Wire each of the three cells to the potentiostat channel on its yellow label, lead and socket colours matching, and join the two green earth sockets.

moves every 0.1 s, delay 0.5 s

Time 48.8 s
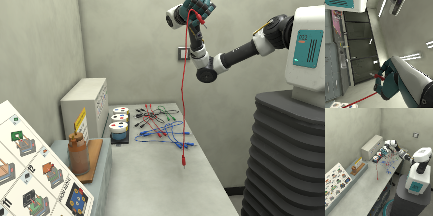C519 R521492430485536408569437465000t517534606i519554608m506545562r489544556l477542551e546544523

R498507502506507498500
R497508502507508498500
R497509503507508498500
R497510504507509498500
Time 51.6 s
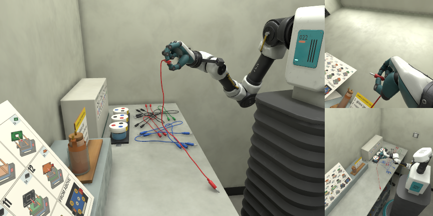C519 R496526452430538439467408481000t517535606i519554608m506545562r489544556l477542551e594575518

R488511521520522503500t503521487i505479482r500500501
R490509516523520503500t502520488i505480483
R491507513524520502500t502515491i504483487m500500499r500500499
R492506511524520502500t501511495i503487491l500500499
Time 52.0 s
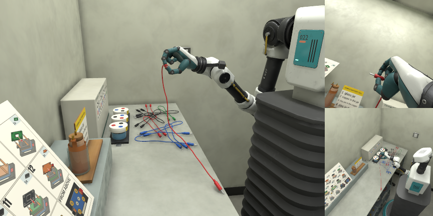C519 R493532463416540465456410503000t517534606i519554608m506545561r490543555l477542550e604584494

R492506511524520501500t501509495i503488491
R490507510524520500500
R487509509523519499500m500500501r500500501l501500501
R482514506521517497500
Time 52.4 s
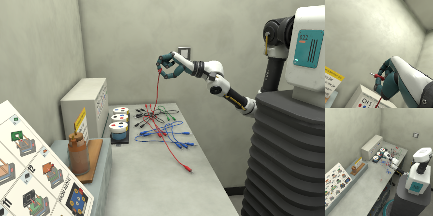C519 R488537474409542504458410490000t517535606i519554608m506545562r490543556l478542551e604584488

R479517504519515496500
R477519502516512495500
R477520502512509494500
R477519502509507493500
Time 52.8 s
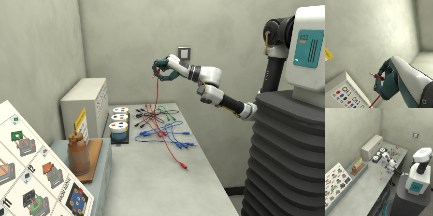C519 R485540479415535539454415475000t518534606i519554608m506545561r490543555l477542550e602584486

R477519501507506492500
R476519501506505491500t500511495i503487491
R475519501506504491500t500510495
R474519501505503491500i503488491
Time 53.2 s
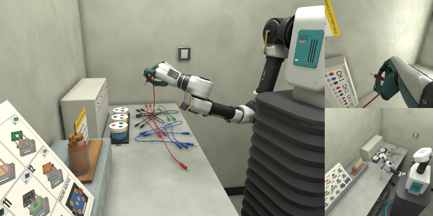C519 R475548483429524566441428464000t518534606i519554608m506545562r490543556l478542551e592584484

R475519501505502491500t501513494i503486490
R475519502505502490500t501515492i504484488
R474519503505502490500t501514493
R474519503505501490500t502515492
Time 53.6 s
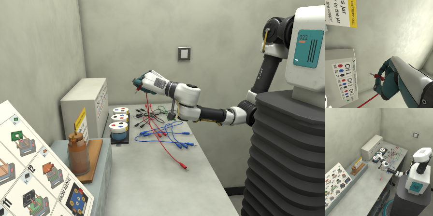C519 R467556484437524574432437462000t518534606i519554608m506545562r490543556l478542551e585582482

R474519504506500490500t502517490i504482486
R475519507507499489500t502520488i505480484
R476519511507499489500t502522487i505478482
R478519517507499489500t503523486i506478481
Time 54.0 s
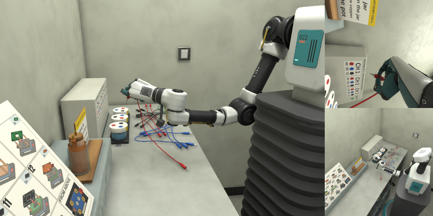C519 R455565486444527579421452461000t518534606i519554608m506545562r490543556l478542551e573579479

R481518520507500489500
R484518524507500488500
R487519524506500489500
R491519523505500490500
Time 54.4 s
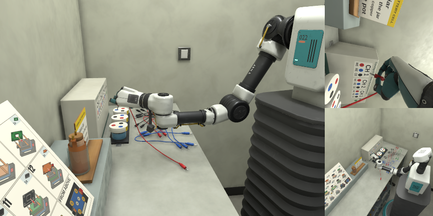C519 R445573488448527581416466458000t518534606i519554608m506545562r490543556l478542551e566575479

R495518518504500492500
R498513510503499495500t502521487i505479482
R500508503t501516491i504482486m500500499r500500499l500500499
R502503499t501512494i503486490r500501498
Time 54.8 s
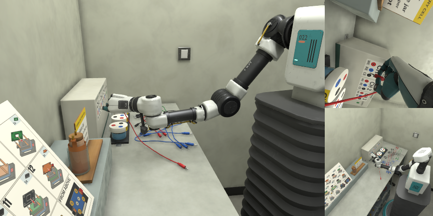C519 R435583498454527584411488455000t518535606i519554608m506545562r490543556l478542551e556569483

Rt501510495i503488491r500501499
hold
Rm500500501r500500501l500500501
hold
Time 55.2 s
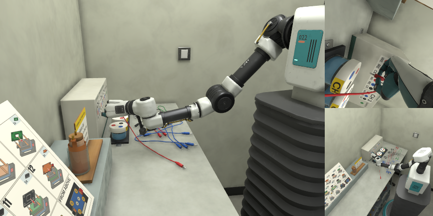C519 R433590504456527586411498455000t518535606i519554608m506545562r490543556l478542551e553567484

hold
R501500500
R502501501499500501500
R502502502
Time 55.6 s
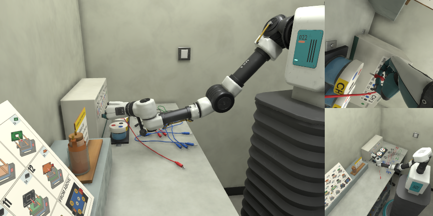C519 R433591504456527586411499454000t518534606i519554608m506545562r490544555l477542550e553567484

R502503502
R502503502
R502502502
R502502502
R502502502
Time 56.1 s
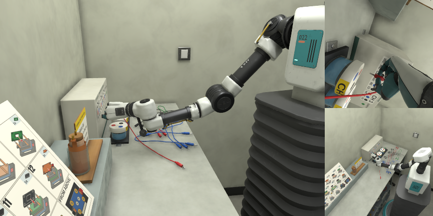C519 R433592505456527585411498454000t518534606i519554608m506545562r490544556l477542551e553567485

R502503502500501501500
R502503501
R501502500
R501502500
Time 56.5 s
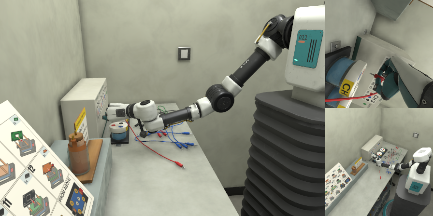C519 R433594506455527585411497454000t518534606i519554608m506545562r490544556l477542551e553567486

R502503499
R502503499
R502503499
R501503499
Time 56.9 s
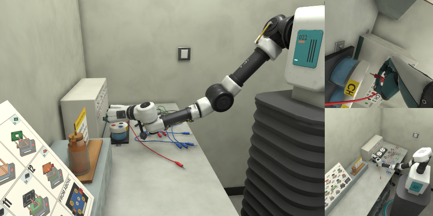C519 R434596507456527586411497455000t518534606i519554608m506545562r490544556l477542551e553567486

hold
hold
Rt501510495r500499500
hold
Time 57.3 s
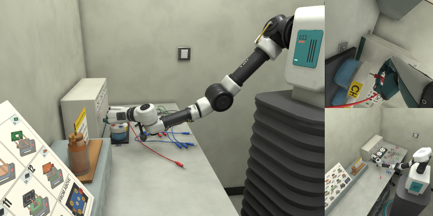C519 R434598507456527586411497455000t518534606i519554608m506545562r490544556l477542551e553566486

Rt501513494i503486490
Rt502515492i504484488
Rt502514493l501500500
Rt501510495i502488491
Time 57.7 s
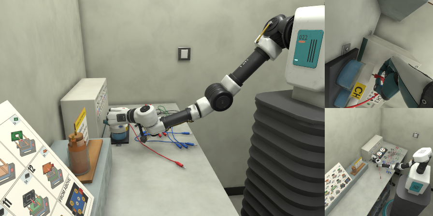C519 R434599507456527586411497455001t518534606i519554608m506545562r490544556l477542551e552566486

Rt501512494i503486490
R501499500t502515492i504484488
R502501500t501510495i502488491
R502503499
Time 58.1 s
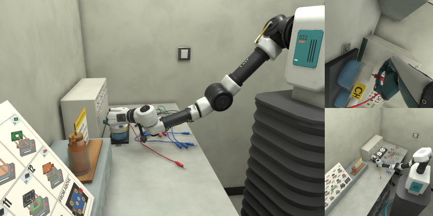C519 R434600507456527586411497455000t517534606i519554608m506545562r490543556l477542551e552566486

R502504499t502512494i503486490
R501505500t503514492i504484488
R502505500t503517490i504482486
R502504500t503519489i505480484
